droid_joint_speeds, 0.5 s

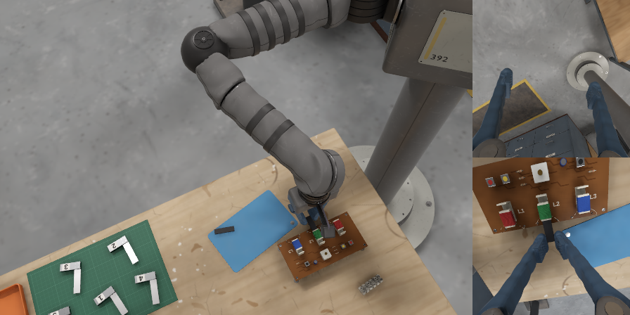R joints 91 54 -103 118 -124 95 -5, 453 -244 901, 1 -1 -100, 65 -76 1, 11. L joints 107 -10 77 108 26 123 36, 351 531 1147, 0 0 -100, 0 -100 0, 124. Camera 816 -235 1925, -41 -19 -89, -30 95 -7

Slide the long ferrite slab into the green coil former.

[0.02, -0.06, -0.02, -0.06, 0.03, -0.02, 0.00, 1.00, 0.00, 0.00, 0.00, 0.00, 0.00, 0.00, 0.00, 0.00]
